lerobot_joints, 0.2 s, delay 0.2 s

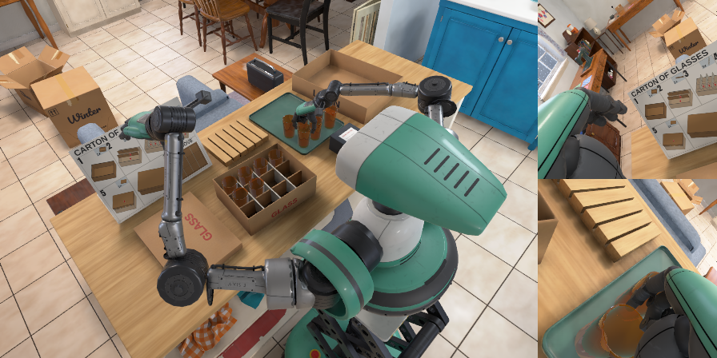R joints 117 62 -121 91 97 -41 5, 588 -302 92, -1 -1 -100, 92 38 -1, 36, tips 15 11 124, 15 82 126, 7 44 74, -10 40 66, -21 39 59. L joints 99 51 -37 98 55 -107 35, 525 307 456, 27 5 -96, -95 -17 -27, 96, tips 15 12 123, 21 -106 124, 4 -106 125, -13 -107 122, -28 -104 102. Torso joints 256. Base. Camera -150 498 1029, 51 -41 -75, -67 -74 -5
{"right_j1.pos": 117.0, "right_j2.pos": 61.9, "right_j3.pos": -121.3, "right_j4.pos": 91.1, "right_j5.pos": 96.6, "right_j6.pos": -40.7, "right_j7.pos": 4.6, "right_grip.pos": 38, "right_thumb_x.pos": 15.2, "right_thumb_y.pos": 11.5, "right_thumb_z.pos": 124.4, "right_index_x.pos": 14.9, "right_index_y.pos": 82.0, "right_index_z.pos": 125.6, "right_middle_x.pos": 6.5, "right_middle_y.pos": 43.8, "right_middle_z.pos": 74.2, "right_ring_x.pos": -9.9, "right_ring_y.pos": 40.2, "right_ring_z.pos": 65.9, "right_little_x.pos": -21.3, "right_little_y.pos": 38.8, "right_little_z.pos": 59.5, "left_j1.pos": 98.9, "left_j2.pos": 50.6, "left_j3.pos": -37.2, "left_j4.pos": 98.2, "left_j5.pos": 54.8, "left_j6.pos": -106.7, "left_j7.pos": 34.6, "left_grip.pos": 100, "left_thumb_x.pos": 15.0, "left_thumb_y.pos": 12.0, "left_thumb_z.pos": 123.1, "left_index_x.pos": 21.1, "left_index_y.pos": -105.7, "left_index_z.pos": 124.2, "left_middle_x.pos": 4.0, "left_middle_y.pos": -106.2, "left_middle_z.pos": 125.3, "left_ring_x.pos": -12.5, "left_ring_y.pos": -106.9, "left_ring_z.pos": 121.5, "left_little_x.pos": -28.1, "left_little_y.pos": -104.4, "left_little_z.pos": 102.2, "t1.pos": 255.9, "forward.pos": 0.0, "left.pos": 0.0, "turn_left.pos": 0.0}

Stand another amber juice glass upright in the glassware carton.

{"right_j1.pos": 117.3, "right_j2.pos": 61.9, "right_j3.pos": -121.2, "right_j4.pos": 91.2, "right_j5.pos": 96.7, "right_j6.pos": -41.0, "right_j7.pos": 4.6, "right_grip.pos": 19, "right_thumb_x.pos": 15.5, "right_thumb_y.pos": 25.3, "right_thumb_z.pos": 122.9, "right_index_x.pos": 15.8, "right_index_y.pos": 67.0, "right_index_z.pos": 124.1, "right_middle_x.pos": 6.6, "right_middle_y.pos": 43.8, "right_middle_z.pos": 71.7, "right_ring_x.pos": -9.9, "right_ring_y.pos": 40.2, "right_ring_z.pos": 62.9, "right_little_x.pos": -20.3, "right_little_y.pos": 38.8, "right_little_z.pos": 56.5, "left_j1.pos": 98.9, "left_j2.pos": 50.7, "left_j3.pos": -37.2, "left_j4.pos": 98.2, "left_j5.pos": 54.8, "left_j6.pos": -106.7, "left_j7.pos": 34.6, "left_grip.pos": 100, "left_thumb_x.pos": 15.0, "left_thumb_y.pos": 12.0, "left_thumb_z.pos": 123.1, "left_index_x.pos": 21.1, "left_index_y.pos": -105.7, "left_index_z.pos": 124.2, "left_middle_x.pos": 4.0, "left_middle_y.pos": -106.2, "left_middle_z.pos": 125.3, "left_ring_x.pos": -12.6, "left_ring_y.pos": -106.9, "left_ring_z.pos": 121.5, "left_little_x.pos": -28.1, "left_little_y.pos": -104.4, "left_little_z.pos": 102.2, "t1.pos": 255.9, "forward.pos": 0.0, "left.pos": 0.0, "turn_left.pos": 0.0}
